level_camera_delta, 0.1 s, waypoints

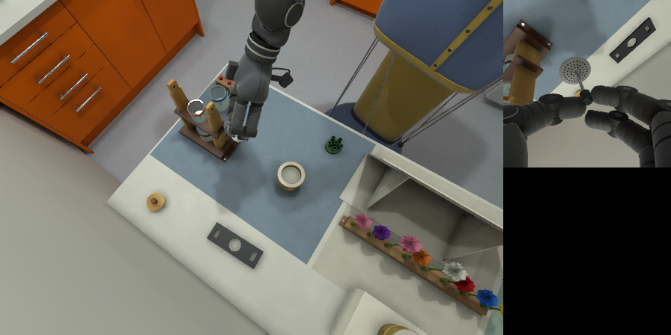R -65 498 273, -37 87 -34, 18 -29 -94, 1, tips 0 -13 158, 15 13 160, -15 8 159. Base. Camera 782, -4 94 33, 100 4 0

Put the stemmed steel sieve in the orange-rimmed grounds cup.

R465436532496510498499t500502499i500496499m500500500 B500500500
